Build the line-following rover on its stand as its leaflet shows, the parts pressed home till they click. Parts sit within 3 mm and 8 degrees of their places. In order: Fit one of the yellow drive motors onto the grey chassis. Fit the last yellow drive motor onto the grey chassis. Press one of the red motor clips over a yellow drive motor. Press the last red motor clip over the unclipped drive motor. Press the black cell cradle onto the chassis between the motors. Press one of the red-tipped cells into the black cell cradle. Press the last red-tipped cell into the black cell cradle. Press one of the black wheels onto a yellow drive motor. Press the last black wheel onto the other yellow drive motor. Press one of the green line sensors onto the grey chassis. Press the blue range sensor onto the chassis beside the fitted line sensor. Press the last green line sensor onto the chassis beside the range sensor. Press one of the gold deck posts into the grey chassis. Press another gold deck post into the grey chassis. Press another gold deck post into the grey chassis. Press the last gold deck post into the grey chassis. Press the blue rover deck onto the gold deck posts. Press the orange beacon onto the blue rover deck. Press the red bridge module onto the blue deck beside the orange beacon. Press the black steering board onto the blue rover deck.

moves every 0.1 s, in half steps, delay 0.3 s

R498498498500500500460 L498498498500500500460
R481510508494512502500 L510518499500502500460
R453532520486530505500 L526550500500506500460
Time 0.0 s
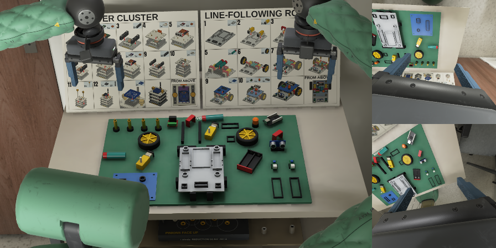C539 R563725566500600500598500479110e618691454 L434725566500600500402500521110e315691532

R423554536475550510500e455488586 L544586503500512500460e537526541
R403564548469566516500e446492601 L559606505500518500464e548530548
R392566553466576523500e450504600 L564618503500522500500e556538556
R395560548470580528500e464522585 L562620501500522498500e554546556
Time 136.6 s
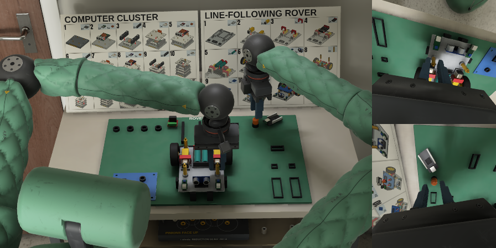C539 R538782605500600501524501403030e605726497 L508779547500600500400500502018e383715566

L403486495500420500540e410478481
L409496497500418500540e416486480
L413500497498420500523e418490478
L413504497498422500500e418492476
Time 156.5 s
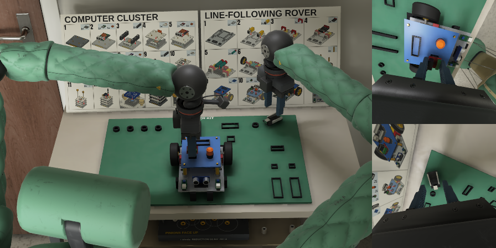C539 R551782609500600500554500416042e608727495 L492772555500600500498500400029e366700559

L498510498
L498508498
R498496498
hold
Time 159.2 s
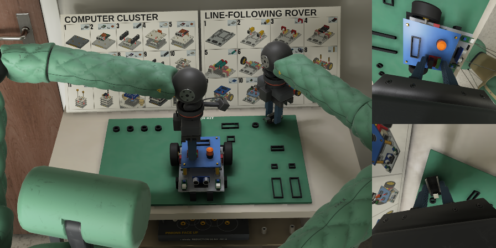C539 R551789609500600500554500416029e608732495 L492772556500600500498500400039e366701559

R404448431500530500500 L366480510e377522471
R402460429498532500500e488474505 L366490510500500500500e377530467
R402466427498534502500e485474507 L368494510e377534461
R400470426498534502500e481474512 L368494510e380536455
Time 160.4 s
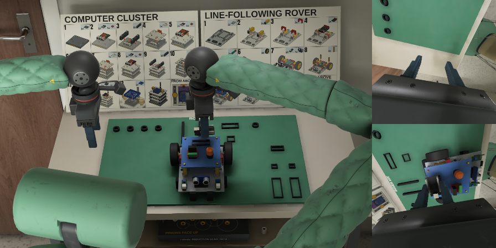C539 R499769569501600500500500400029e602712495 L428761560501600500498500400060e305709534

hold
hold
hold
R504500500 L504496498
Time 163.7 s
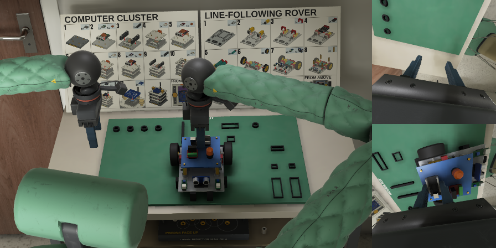C539 R497775568500600500497500400029e602716497 L428761560500600500498500400060e305709534

R500516498
R500504498500500500510e496500504
R500500498
hold
hold
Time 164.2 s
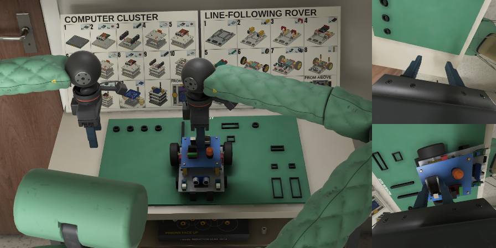C539 R497775568500600500497500400029e602716497 L428762560500600500498500400060e305709535

R500490494
R502468494
R508444495
R533430491
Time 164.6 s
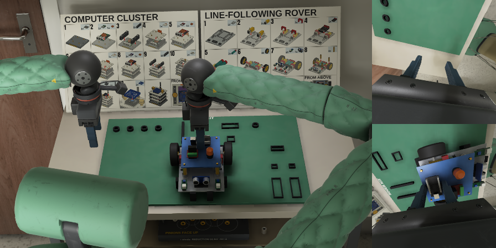C539 R497775568500600500497500400039e602715497 L428761560500600500498500400060e305709534

R567430485500500500531e531488455
R594444477e547496436
R604462474e553510432
R594476477e546518442
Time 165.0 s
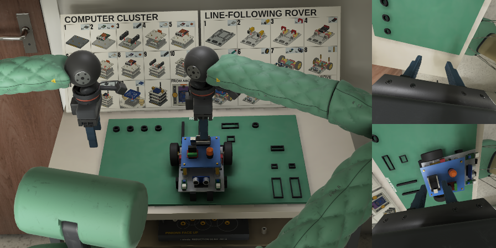C539 R502764567500600500497500400039e603712494 L428761560500600500498500400060e305709534

R575484482e533516457
R541490491
R514496495
hold
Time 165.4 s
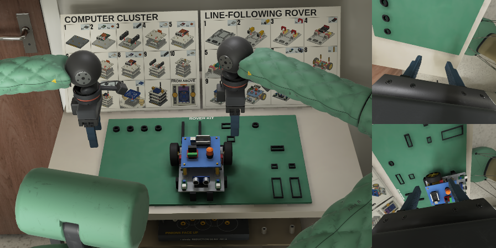C539 R520757563499600500497500400070e614712480 L429761560500600500498500400060e305709534

hold
hold
hold
hold
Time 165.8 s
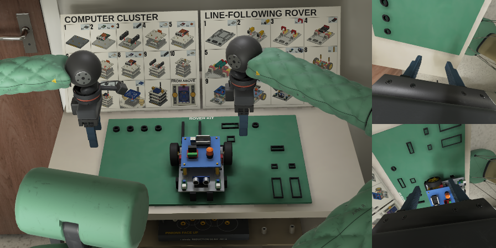C539 R525757562500600500497500400070e617713476 L428761560500600500498500400060e305709534

R498496498
hold
hold
hold
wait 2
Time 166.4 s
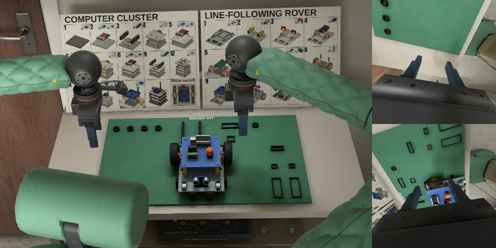C539 R525756562500600500497500400070e616712476 L429761560500600500498500400060e305709534

hold
hold
hold
hold
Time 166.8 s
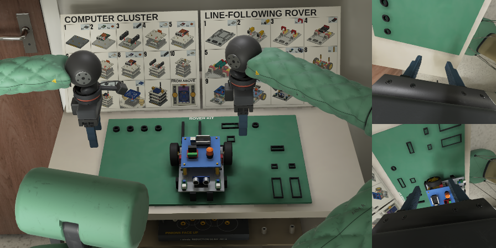C539 R525756562500600500497500400070e616712476 L429761560500600500498500400060e305709534

hold
hold
hold
hold
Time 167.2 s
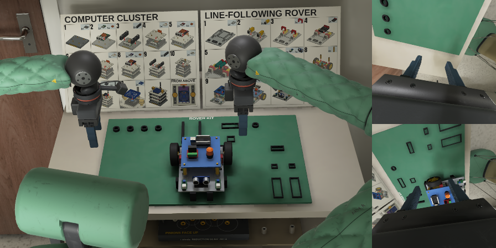C539 R525756562500600500497500400070e616712476 L429761560500600500498500400060e305709534

done
